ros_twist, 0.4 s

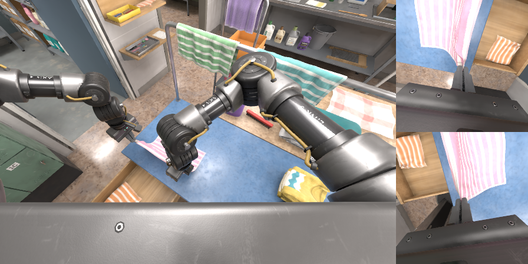R 309 71 1028, 7 12 -99, 84 -55 0, 2. L 454 302 1028, 0 0 -100, -84 55 0, 2. Base. Head 0 58. Camera 119 1 1626, 53 0 -85, 0 -100 0

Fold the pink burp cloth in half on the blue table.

right_twist: {linear: {x: -0.014, y: 0.004, z: 0.006}, angular: {x: 0.00, y: -0.01, z: 0.00}}
right_gripper: {position: 0.004}
left_twist: {linear: {x: -0.015, y: 0.006, z: 0.008}, angular: {x: 0.00, y: 0.00, z: 0.00}}
left_gripper: {position: 0.004}
cmd_vel: {linear: {x: 0.000, y: 0.000}, angular: {z: 0.000}}
head: {pan: 0.00, tilt: 0.00}
